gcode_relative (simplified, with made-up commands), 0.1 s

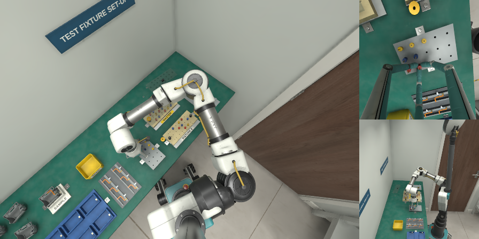R 375 113 31, 0 0 -100, -91 40 0, 7, tips 0 -9 198, 10 5 198, -8 5 198. Base. Camera 152 -26 938, 33 -15 -93, -42 -91 0

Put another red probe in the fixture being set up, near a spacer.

G91 G1 X0.3 Y-0.3 Z4.0 A0.0 B0.0 C0.0 S0.0
